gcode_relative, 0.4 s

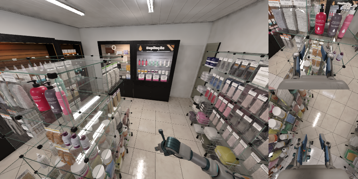R 497 -186 1214, 46 11 -88, 23 -97 0, 40. L 274 629 1604, 98 5 -18, 5 -100 0, 51. Base. Head 0 25. Camera 82 2 1893, 90 0 -43, 0 -100 0

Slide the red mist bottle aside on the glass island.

T1 G91 G1 X-0.3 Y0.0 Z0.1
T2 G91 G1 X-0.4 Y0.0 Z0.1
M100 (base) 34.0 -2.9 0.5
